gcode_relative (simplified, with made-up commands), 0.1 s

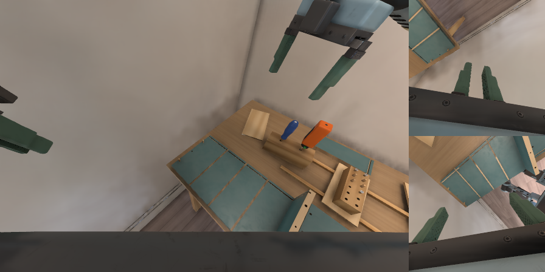R 462 -189 423, -6 17 -98, -94 -35 0, 108. L 304 262 401, 18 0 -98, 0 100 0, 20. Base. Head 0 50. Camera 183 0 565, 64 0 -77, 0 -100 0

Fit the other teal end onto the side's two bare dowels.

T1 G91 G1 X0.5 Y0.0 Z-3.0
T2 G91 G1 X0.5 Y0.0 Z-3.0
